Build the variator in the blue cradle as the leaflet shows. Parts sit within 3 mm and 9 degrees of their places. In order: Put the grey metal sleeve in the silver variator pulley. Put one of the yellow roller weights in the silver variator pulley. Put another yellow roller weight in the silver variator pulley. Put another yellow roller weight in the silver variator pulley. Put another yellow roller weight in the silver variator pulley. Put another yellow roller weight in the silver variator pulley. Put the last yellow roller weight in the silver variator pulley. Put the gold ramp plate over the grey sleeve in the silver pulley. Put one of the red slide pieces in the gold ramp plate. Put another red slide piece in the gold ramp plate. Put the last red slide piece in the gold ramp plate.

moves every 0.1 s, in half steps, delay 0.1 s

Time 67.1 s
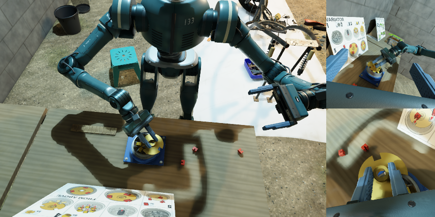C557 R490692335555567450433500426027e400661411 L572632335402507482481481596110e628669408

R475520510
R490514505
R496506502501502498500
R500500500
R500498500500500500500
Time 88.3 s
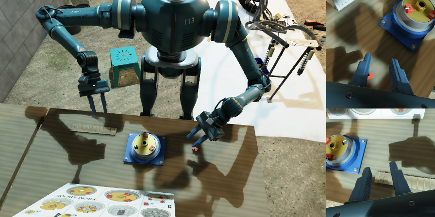C557 R439681361517571432403500476032e379636455 L533696338441574468452500588033e616681405

L530526502500464500500
L520526501500466500500
L516524500498466499500
L511522499498464499500
L506520500500468500500
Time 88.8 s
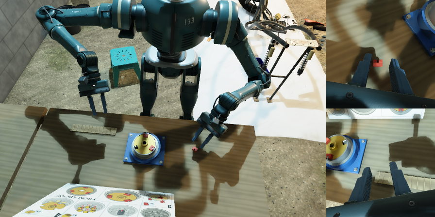C557 R439681361517571432403500476032e379636455 L539703338455574450425500567033e617686413

L501516498500478500500
L500510500500486500500
L500504500
hold
hold
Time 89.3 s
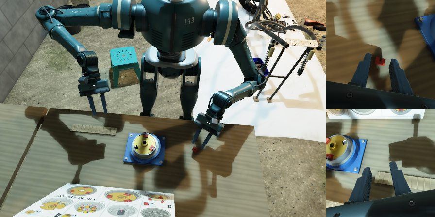C557 R439681361517571432403500476032e379636455 L539705338461574445418500557033e615689414

L500500500
L495506496
L488516489
L486526488
L491532492
L497526497
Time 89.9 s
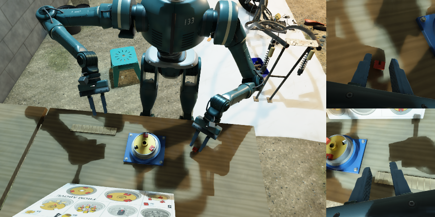C557 R439682361517571432403500476032e379636455 L537710336461574445418500558033e612690414

L500512500
hold
hold
L500500500500498500481
hold
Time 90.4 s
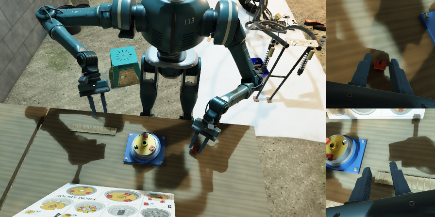C557 R439681361517571432403500476032e379636455 L537712335461574444418500557027e612691414

L499500502500500500500
hold
hold
L500500500500500500493
L500490500500502500504
L498476499500504500500
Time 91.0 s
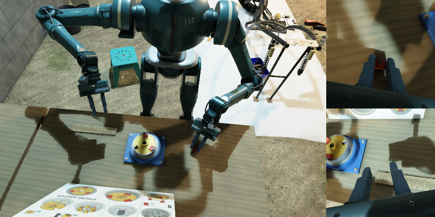C557 R439681361517571432403500476032e379636455 L537711336461574445418500558020e612691414

L490452499500510500500
L476430500500516500500
L453424499500518500500
L426436499501520498500
L406452498501522498500
